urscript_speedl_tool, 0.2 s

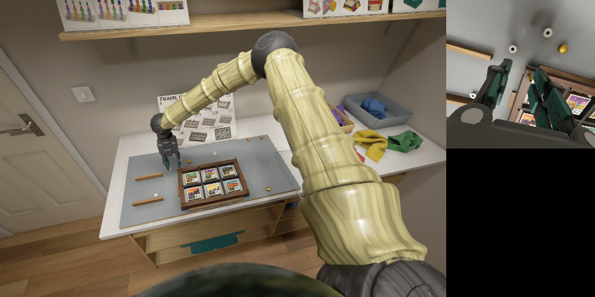R -240 701 622, 1 100 0, 97 -1 23, 39. Base. Head -24 44. Camera 1651, 0 70 72, 100 0 0

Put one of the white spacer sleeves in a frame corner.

speedl(in_tool([0.105, -0.094, 0.052, 0.00, 0.00, 0.00]), a=5)
rq_move(167)
set_base([0.000, 0.000, 0.00])
set_head([0.00, 0.00])
